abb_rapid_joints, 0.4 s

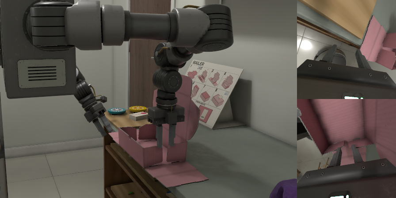R joints 92 16 -113 114 -69 -8 95, 427 -118 877, 0 0 -100, 100 1 0, 32. L joints 53 74 -109 125 -5 -25 -59, 353 311 795, 41 -42 -81, 15 -85 51, 60. Torso joints 765. Camera -58 -1097 1264, 39 90 -22, 92 -39 2
T_ROB_R: MoveAbsJ [91.5,15.9,-112.8,113.8,-68.6,-7.6,95.4], vmax, fine, tool0;
T_ROB_R: g_MoveTo 31.9;
T_ROB_L: MoveAbsJ [52.6,73.9,-109.5,125.5,-4.7,-25.3,-59.0], vmax, fine, tool0;
T_ROB_L: g_MoveTo 59.9;
Set_torso [765.4];

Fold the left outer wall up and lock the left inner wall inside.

T_ROB_R: MoveAbsJ [90.6,15.8,-113.4,112.9,-68.2,-8.0,94.3], vmax, fine, tool0;
T_ROB_R: g_MoveTo 36.4;
T_ROB_L: MoveAbsJ [48.6,67.1,-112.7,117.2,4.7,-20.2,-69.2], vmax, fine, tool0;
